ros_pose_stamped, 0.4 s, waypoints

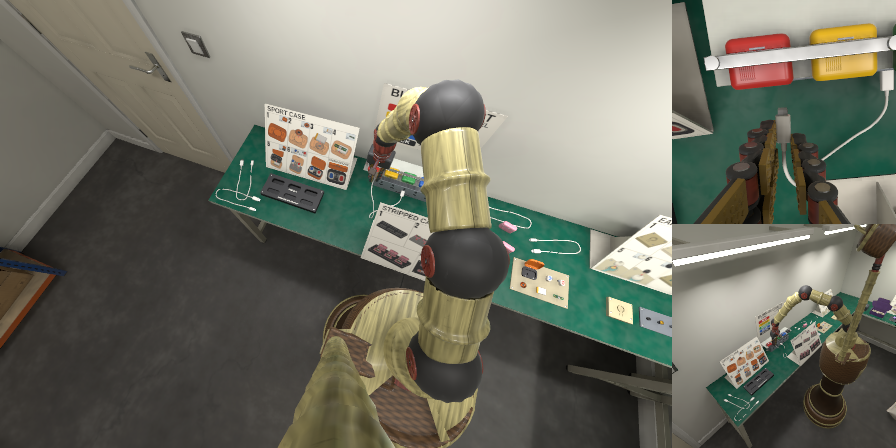R 625 261 160, 5 1 -100, -6 -100 -1, 11. Base. Camera 33 217 1093, 33 12 -93, 35 -94 0
pose: {position: {x: 0.6251, y: 0.2608, z: 0.1599}, orientation: {x: -0.999, y: 0.029, z: -0.023, w: 0.004}}
gripper: {position: 0.0111}
base: {forward: 0.0000, left: 0.0000, turn_left: 0.000}

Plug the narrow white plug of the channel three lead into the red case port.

pose: {position: {x: 0.6369, y: 0.2779, z: 0.1305}, orientation: {x: -1.000, y: -0.001, z: -0.002, w: -0.004}}
gripper: {position: 0.0000}
base: {forward: 0.0002, left: 0.0000, turn_left: 0.000}
